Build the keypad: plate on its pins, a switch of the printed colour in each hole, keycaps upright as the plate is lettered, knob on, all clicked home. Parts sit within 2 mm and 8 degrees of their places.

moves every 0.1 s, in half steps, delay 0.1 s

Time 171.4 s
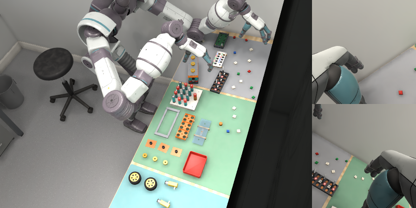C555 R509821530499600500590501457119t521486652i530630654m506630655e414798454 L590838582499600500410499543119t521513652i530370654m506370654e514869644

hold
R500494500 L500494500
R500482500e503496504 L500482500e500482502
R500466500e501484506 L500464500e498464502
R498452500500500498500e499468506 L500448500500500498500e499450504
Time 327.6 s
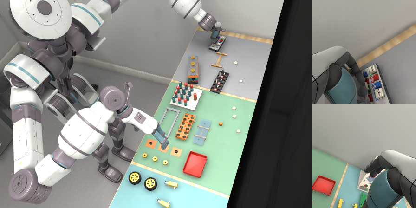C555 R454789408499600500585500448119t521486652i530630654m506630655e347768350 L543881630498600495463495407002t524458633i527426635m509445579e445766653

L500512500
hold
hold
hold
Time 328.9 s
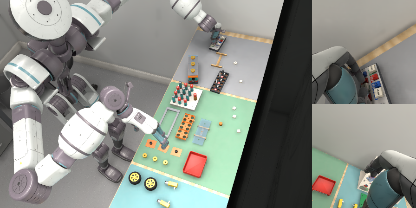C555 R454789408499600500585500448119t521486652i530630654m506630655e347768350 L543882630499600497463497407004t524459633i527424636m509445583e445766652

Li500505500
L500504500504500499500t500496500i501505500
L500504500504500499500t500497500i501505500
Lt500497500i501505500
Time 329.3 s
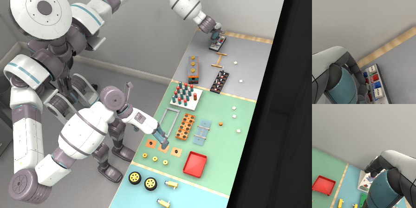C555 R454789408499600500585500448119t521486652i530630654m506630655e347768350 L544882630500600500463500407000t524454633i527430636m509446592e446766652

L500504498502500500500t500496500i500504500
L500506500t500499500i500501500
L500512500t501494497i501506497m500500499
L500520500t501492495i501508495m500501496
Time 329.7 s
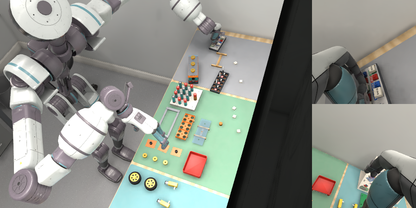C555 R454789408500600500585500448119t521486652i530630654m506630655e347768350 L543882630501600501463502407000t524451634i528434636m509446592e446766651

L500526500t502484490i503516490
L500524500t504477486i505521486m500500496
Lm500500496
Lt504478487m500500496
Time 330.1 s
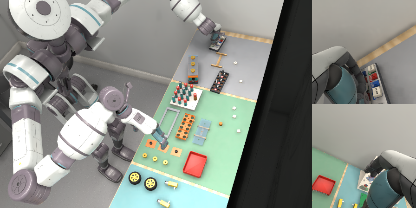C555 R454789408500600500585500448119t521486652i530630654m506630655e347768350 L544883630501600501463502407000t524450631i528436633m509447588e447767651

Lm500500496
Lm500500496
L500508500m500500496
L500494500i504520487
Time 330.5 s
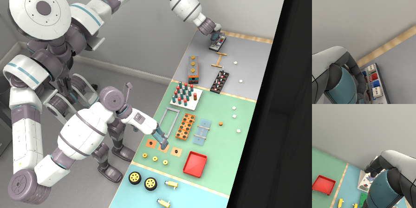C555 R454790408500600500585500448119t521486652i530630654m506630655e347769350 L544883630501600501463502407000t524450632i528436633m509446584e447767651

L502478498t503485491i503513492m500500501
L504462489500498500500t501500498i500498499m500500508
L515456462500484500500t500510501i498488501m500501509
L525460434500470500500t500511502i498487502m500500505
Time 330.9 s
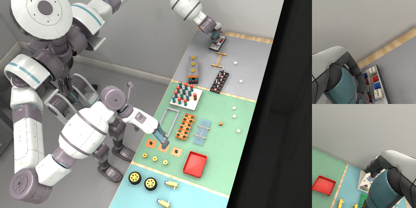C555 R455789409499600500585500448119t521486652i530630654m506630655e347768350 L544880629501600501464501407000t524450632i528436633m509447584e446766652

L539476410500456502500t500509502m500500503
L545488401500446502500m499499504
L548496394500440502500e599524394
L546500395500440500500t500501500e595524387
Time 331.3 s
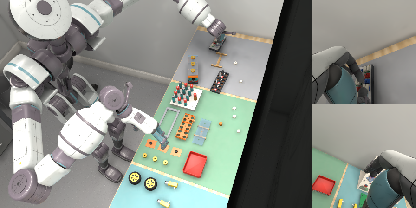C555 R454789408500600500585500448119t521486652i530630654m506630655e347768350 L549874616501600501486501401004t524460633i526423635m509447590e459770641

L546502395500440500500e588528380
L542512397500442502500e578536374
L542524404500448502500
L536536417500456500500
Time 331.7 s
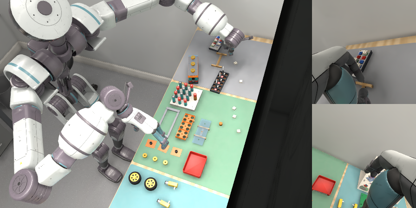C555 R454789408499600500585500448119t521486652i530630654m506630655e347768350 L560874592501600500533500406006t524461633i526423635m508446593e476775617

L524544446500472500500
L511536473
L503522493
hold
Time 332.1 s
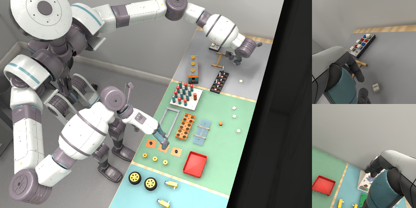C555 R455790408499600500585500448119t521486652i530630654m506630655e347768350 L565882579500600500553500415006t524461633i526423635m508446593e484783599

hold
hold
hold
hold
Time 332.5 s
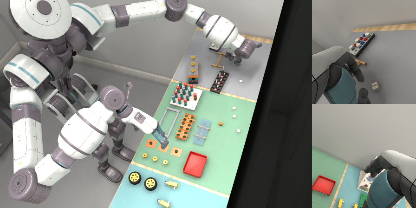C555 R454789409500600500585500448119t521486652i530630654m506630655e347768350 L565883579500600500553500415006t524461633i526423635m508446593e484784599

hold
L498502500
hold
hold
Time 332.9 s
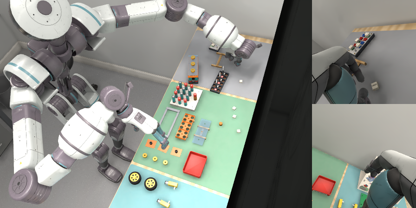C555 R454789408499600500585500448119t521486652i530630654m506630655e347768350 L565883579500600500553500415006t524461633i526423635m508446593e484784599

hold
L509508504504498501500
L518516511509498504500
L523524512512500508500
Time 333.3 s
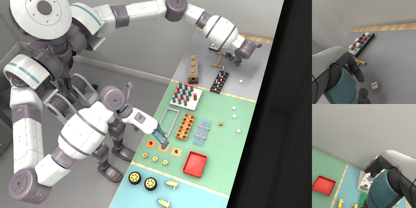C555 R454789408500600500585500448119t521486652i530630654m506630655e347768350 L565883580500600501553501415006t524461633i526423635m508446593e484784597

L523526512514500509500
L516524507
L505518503
L499510504
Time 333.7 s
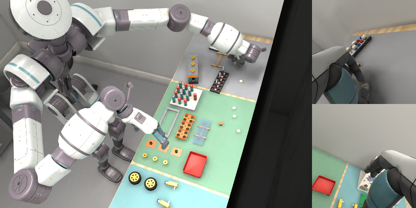C555 R454790408499600500585500448119t521486652i530630654m506630655e347768350 L569889582494599508553510416006t524461633i526423635m508446593e487791584

L498504502
hold
Lt500498500i500502500
Lt500494500i500505500
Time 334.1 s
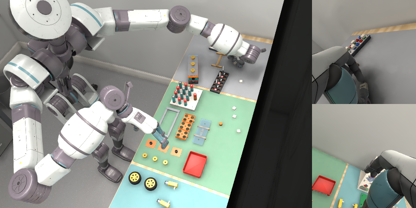C555 R454789409500600500585500448119t521486652i530630654m506630655e347768350 L569890583495599509553510416006t524461633i526423635m508446593e487791583

hold
Li501505500
Lt500501499i500502499
Lt501498498i501504498m500499498
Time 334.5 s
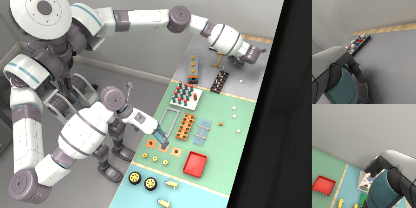C555 R454789408499600500585500448119t521486652i530630654m506630655e347768350 L569890583495599509553510416001t524457634i526426636m508446593e487791583

Lt501495496i501506496m501501496
Lt501493497m501501496
Lt501492497i501507497m500500496
Lm500500496
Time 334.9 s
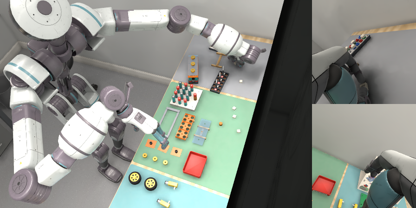C555 R454789408499600500585500448119t521486652i530630654m506630655e347768350 L569890583495599509553510416001t524458633i527427635m509447590e487791583

Lm500500496
Lm500500496
hold
L500498500m500500496
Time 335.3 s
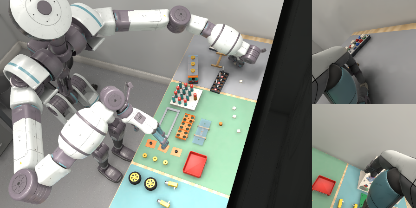C555 R454789408499600500585500448119t521486652i530630654m506630655e347768350 L569890583495599509553510416001t524458634i527427636m509446585e487791583

L500482500
L498464502500504500500m500499497
L492448512500520500500e495450564
L486444519500538500500e486438591
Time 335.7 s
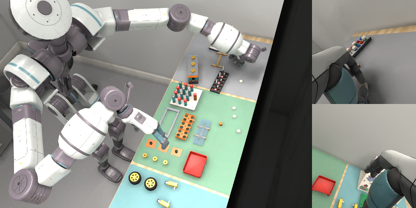C555 R454790408499600500585500448119t521486652i530630654m506630655e347768350 L569888583495599509553510416001t524458634i527427636m509446581e487789586

L481450526500550500500m500499498
L479460527498556502500
L476470531498560502500
L478470531498560500500
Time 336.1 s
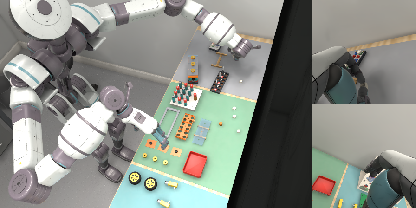C555 R454789408500600500585500448119t521486652i530630654m506630655e347768350 L567877587498599511527511404002t524458634i527427636m509445579e482778606

L475474536500560500500
L475476536500560500500e441466594
L473480538498560500500
L475482540498558500500
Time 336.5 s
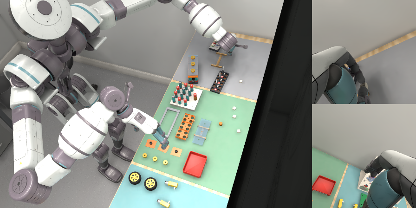C555 R454789408499600500585500448119t521486652i530630654m506630655e347768350 L561870595502599511479511403002t524458634i527427636m509444578e471770626

L474484542498558498500
L473484540498560498500
L474486542498560498500
L474488542498560500500
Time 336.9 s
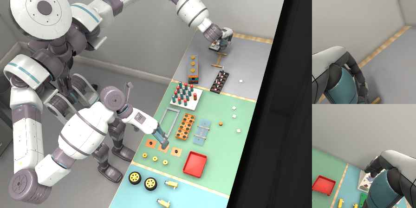C555 R454789408499600500585500448119t521486652i530630654m506630655e347768350 L557867601506599509445511417002t524458634i527427636m509444578e455766644

L474490544498560500500
L474492544496560499500
L474496544496560499500e410490557
L475500546498560498500
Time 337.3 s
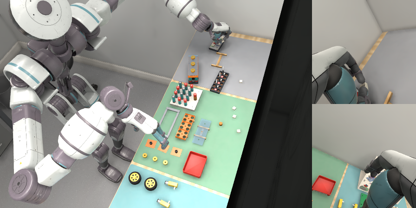C555 R454789408500600500585500448119t521486652i530630654m506630655e347768350 L551864611509599506412510453002t524458634i527427636m509444578e437763658

L476508544498560498500
L476516544496558501500
L483520536496552501500
L488522531498546500500
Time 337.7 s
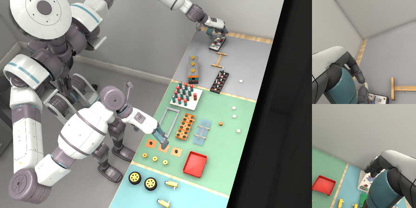C555 R454789409500600500585500448119t521486652i530630654m506630655e347768350 L545866619510599501401510494002t524458634i527427636m509444578e423761665

L493524524498540500500
L495522517498530498500
L498520511498522498500e517492492
L499520506498518500500e515498493
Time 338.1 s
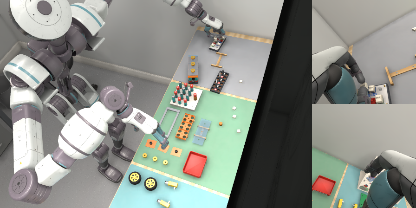C555 R454789408500600500585500448119t521486652i530630654m506630655e347768350 L543870623510600498403510521002t524458634i527427636m509444578e422756666

L500520508500518500500e509508496
L498522509500518500500e507510496
L497524507500514500500
L497534505500510500500
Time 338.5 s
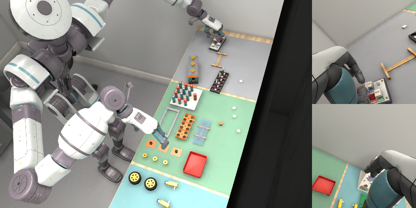C555 R454789408500600500585500448119t521486652i530630654m506630655e347768350 L542875625510599496407510535002t524458634i527427636m509444578e424757665

L500528500
L500518500
hold
hold
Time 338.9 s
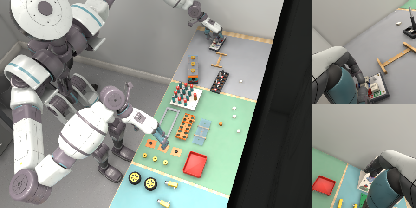C555 R454789409500600500585500448119t521486652i530630654m506630655e347769350 L542880626510599496409511539002t524458634i527427636m509444578e426760664

L498500500
L498502500500498500500
L498506502500494500500
L498510500500494500500
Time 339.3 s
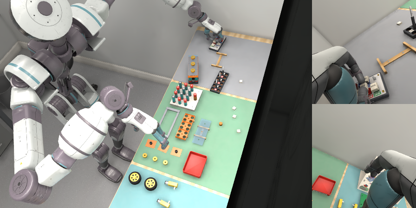C555 R454789408499600500585500448119t521486652i530630654m506630655e347769350 L542880626510599496408511538002t524458634i527427636m509444578e426760664

L498512500
L498514500
L500512502
L500510500
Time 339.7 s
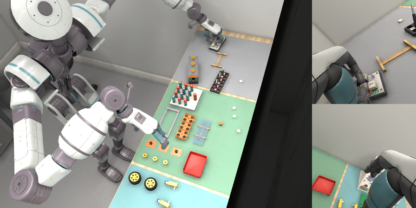C555 R454789408499600500585500448119t521486652i530630654m506630655e347769350 L541883626510599496407510536002t524458634i527427636m509444578e427759663

hold
hold
hold
L500502500t500496498i501504498
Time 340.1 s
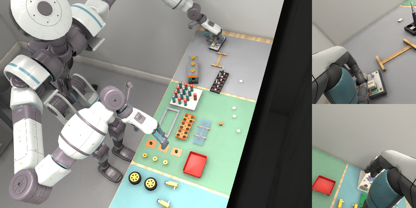C555 R454789408500600500585500448119t521486652i530630654m506630655e347769350 L542883626510599496407511536002t524458634i527427636m509444578e428760663

Lt500499500i500501500
L500500500t500501500i500499500
L498498500
L498494500500500502500t500502500i500498500
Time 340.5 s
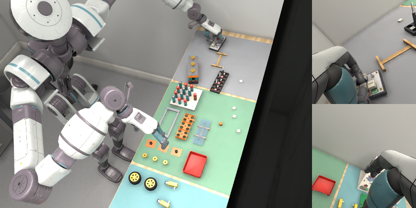C555 R454789408499600500585500448119t521486652i530630654m506630655e347769350 L542883626510599496407511536003t524458634i527426636m509444578e428760663

L498490500i500497500m500501503
L500490500500500502500m500501506
L500494500t500497499i500503499m500501514
L502498500502500502500t500494499i500506499
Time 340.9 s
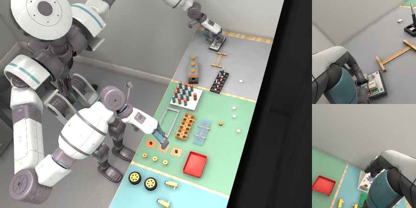C555 R454789408499600500585500448119t521486652i530630654m506630655e347769350 L541882626508600496407509537005t524460634i527423636m509446583e427759663

L500500500503500504500t500494500
L500502500i501505500
L502502500t500497500i500505500
L500504500t500497500
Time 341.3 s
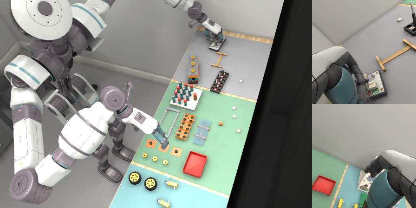C555 R454789408499600500585500448119t521486652i530630654m506630655e347769350 L541882626507600497407507537000t524454633i527430635m509446592e428758663

L500504500t500496500i500504500
L500508500t500496500
L502512500t501498499i501503499
L500518500500500502500t501495497i501506497m500501496
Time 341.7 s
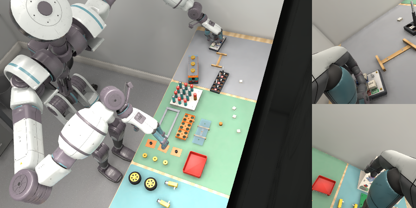C555 R454789408500600500585500448119t521486652i530630654m506630655e347769350 L541883626507600497407507537000t524451634i528434636m509446592e429759663

L500524500t502488493i502512493
L498524500t503480488i504519487m500500496
Lt504477486i503521486m500500496
Lt504478488i500518489m500500496
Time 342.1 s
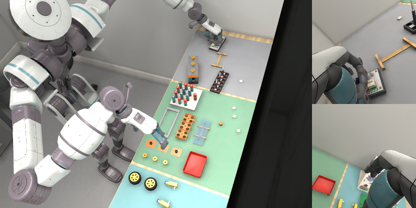C555 R454789408500600500585500448119t521486652i530630654m506630655e347769350 L541884626507600497407507536000t524449631i532438632m509447589e429759662

Li503519488m500500496
L503518504m500500496
L505508503m500500496
L505494503t506479488
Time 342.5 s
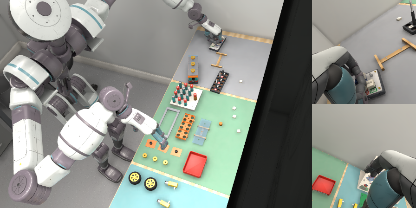C555 R454790408500600500585500448119t521486652i530630654m506630655e347769350 L541884625507600497407507537000t522449631i529437633m509446583e429759662

L504478501t505486492i502512492m500500501
L501462496500498500500t504501498i500497498m500500507
L501454485500494500500t503511502i498487501m500499511
L503454477500488500500t502512502i497486502m500499508
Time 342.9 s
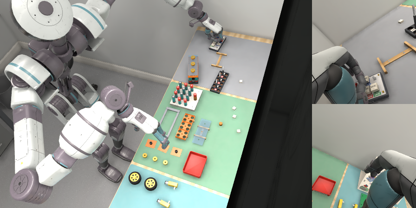C555 R455789409499600500585500448119t521486652i530630654m506630655e348769350 L542880625506600497407507536000t522449632i529436633m509447584e428757663

L509458472500486500500m500499505
L510464469500484502500e489504506
L513470463500476502500t500501500e491518506
L517472454500470502500
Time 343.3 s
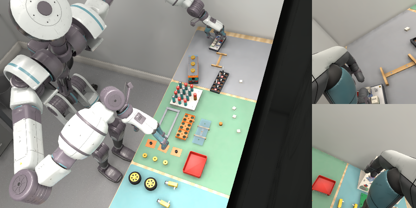C555 R454789408499600500585500448119t521486652i530630654m506630655e347769350 L543870619506600498403506525007t524461633i526423635m509446593e426754664

L514478450500466502500
L522476436500460502500
L528476419500448502500
L534478405500440502500
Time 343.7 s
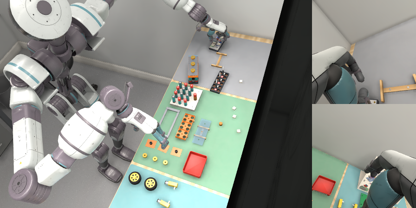C555 R454789409500600500585500448119t521486652i530630654m506630655e347768350 L546865610505600499400505503007t524461633i526423635m509446593e428758663

L535482399502438502500
L535488399502438502500
L532492398501438504500
L532494398501438504500
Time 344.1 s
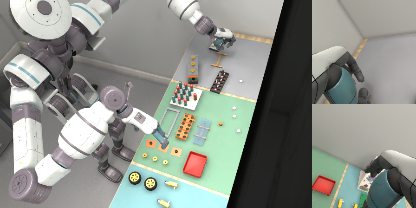C555 R454789408499600500585500448119t521486652i530630654m506630655e347768350 L554861588504600501410504456007t524461633i526422635m509446593e445764652

L532500396501438504500
L534508395501438504500e606532380
L534518397501438504500e600532369
L533530403501438504500e589536366
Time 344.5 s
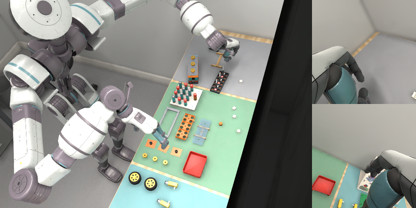C555 R454789409499600500585500448119t521486652i530630654m506630655e347768350 L561861567502600500438502422007t524461633i526422635m509446593e466771632

L528548409499438504500e576538362
L521570424500444502500e561542369
L517580443500454500500e542546387
L510580467500468500500e524544420
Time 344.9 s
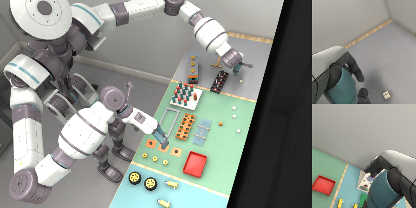C555 R454789408500600500585500448119t521486652i530630654m506630655e347768350 L566871550501600500475500403007t524461633i526422635m509446593e482779605

L505564485500484500500
L501538496
L500516498
hold
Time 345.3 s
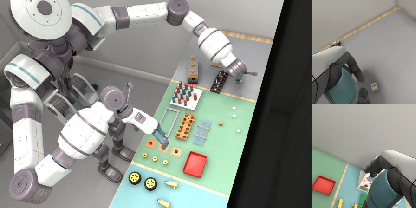C555 R454789408499600500585500448119t521486652i530630654m506630655e347768350 L567883547500600500486500401007t524461633i526422635m509446593e485786593

hold
hold
L509508502498500500500
L519514502494500501500
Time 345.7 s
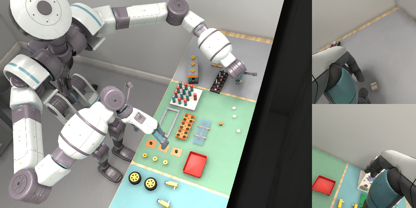C555 R454789408500600500585500448119t521486652i530630654m506630655e347768350 L567883546501600500486500401007t524461633i526422635m509446593e485786593

L523522501492500502500
L522526500492500502500
L514526499
L506518499
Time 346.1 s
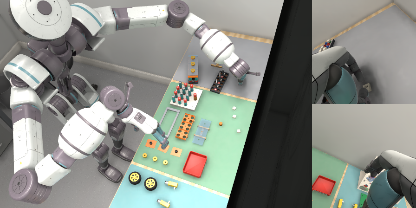C555 R454789408499600500585500448119t521486652i530630654m506630655e347768350 L572888547499600495486495401007t524461633i526422635m509446593e486788591

L502508498
L500502500
hold
Lt500498500i500502500
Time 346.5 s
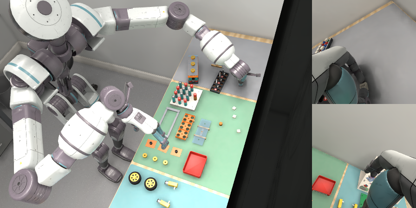C555 R454789408500600500585500448119t521486652i530630654m506630655e347768350 L572890546499600495486495401007t524461633i526422635m509446593e486790589

Lt500494500i501505500
hold
Li501505500
Lt500501499i500501499
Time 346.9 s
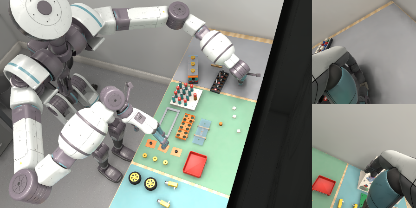C555 R454789408499600500585500448119t521486652i530630654m506630655e347768350 L572890546499600495486495401001t524457634i527426636m509446593e486790589

Lt500498498i500504498m500500498
Lt501495496i501506496m500501496
Lt501493497
Lt501492497i501507497m500500496
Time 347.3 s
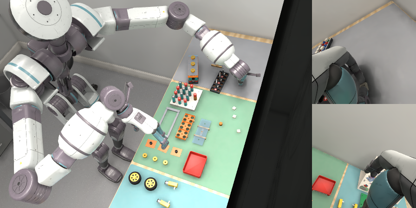C555 R454789408499600500585500448119t521486652i530630654m506630655e347768350 L572890546499600495486495401002t524458633i527427635m509446591e486790589

Lm500500496
Lm500500496
Lm500500496
hold
